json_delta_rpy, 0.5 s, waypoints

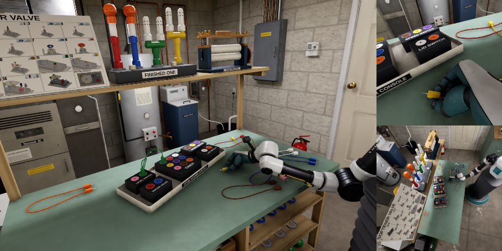R 589 -354 15, 69 20 -70, 28 -96 0, 5, tips 15 31 125, 16 58 126, 7 43 74, -10 41 66, -21 39 59. Base. Camera 543 553 547, 23 -92 -32, -97 -22 -6

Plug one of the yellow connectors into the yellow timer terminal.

{"arm": {"position": {"x": -0.1, "y": -0.1, "z": 0.0}, "grip": 0.00, "thumb": {"thumb_x": 0.8, "thumb_y": 15.6, "thumb_z": -4.5}, "index": {"index_x": 2.6, "index_y": -14.6, "index_z": -5.5}, "middle": {"middle_x": 0.0, "middle_y": 0.1, "middle_z": -5.7}, "ring": {"ring_x": 0.0, "ring_y": 0.0, "ring_z": -5.0}, "little": {"little_x": 0.9, "little_y": 1.2, "little_z": -4.9}}}
